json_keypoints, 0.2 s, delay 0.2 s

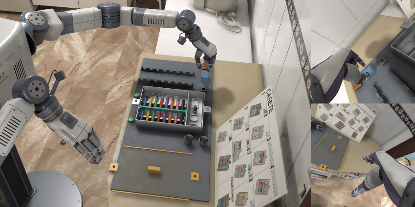R 450 -150 268, 0 0 -100, 100 0 0, 96, tips 15 -12 123, 21 106 124, 4 106 125, -13 107 122, -28 104 102. L 649 538 86, -1 0 -100, -100 5 1, 11, tips 15 -29 125, 15 -65 126, 7 -44 74, -10 -40 66, -22 -39 60. Base. Camera 840 -688 1078, -22 67 -71, 94 33 2
{"right": {"points": [449.9, -149.9, 388.4, 391.9, -149.9, 268.4, 507.9, -149.9, 268.4], "thumb": [14.9, -12.1, 123.1], "index": [21.1, 105.7, 124.2], "middle": [4.0, 106.3, 125.3], "ring": [-12.5, 106.7, 121.6], "little": [-28.1, 104.4, 102.2]}, "left": {"points": [649.4, 538.6, 205.9, 633.5, 538.8, 86.0, 664.1, 537.4, 85.9], "thumb": [15.4, -28.5, 124.6], "index": [14.9, -64.8, 125.7], "middle": [6.5, -43.5, 73.8], "ring": [-10.3, -40.1, 65.8], "little": [-21.6, -39.2, 59.5]}, "base": [0.0, 0.0, 0.000]}

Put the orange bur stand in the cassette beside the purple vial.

{"right": {"points": [450.0, -149.6, 388.3, 392.1, -149.6, 268.3, 508.1, -149.6, 268.3]}, "left": {"points": [640.1, 619.4, 191.6, 625.0, 616.5, 71.6, 654.8, 621.9, 71.6], "thumb": [15.5, -28.4, 124.7], "index": [14.7, -64.5, 125.7], "middle": [6.4, -43.6, 73.3], "ring": [-10.4, -40.1, 65.6], "little": [-21.4, -39.3, 59.5]}}
